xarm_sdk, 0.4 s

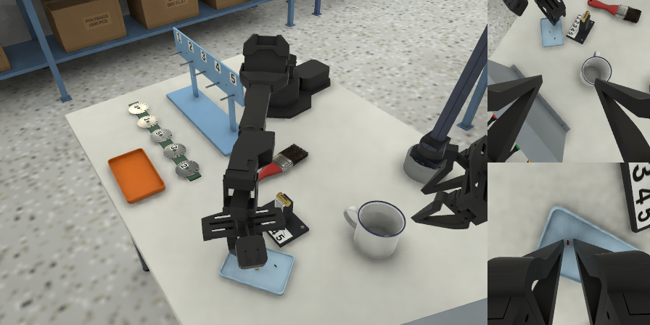R 495 -78 816, 4 3 -100, -88 48 -2, 12. L 313 142 1025, 25 -48 -84, -93 -37 -7, 66. Camera 753 295 1472, -43 -60 -67, -79 61 -4
right.set_servo_cartesian([494.8, -77.8, 816.4, -179.0, 2.3, -118.6])
right.set_gripper_position(153)
left.set_servo_cartesian([313.0, 142.3, 1024.5, -175.5, -32.3, -70.7])
left.set_gripper_position(850)

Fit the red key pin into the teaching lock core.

right.set_servo_cartesian([495.7, -77.1, 816.5, -178.9, 2.7, -118.5])
right.set_gripper_position(108)
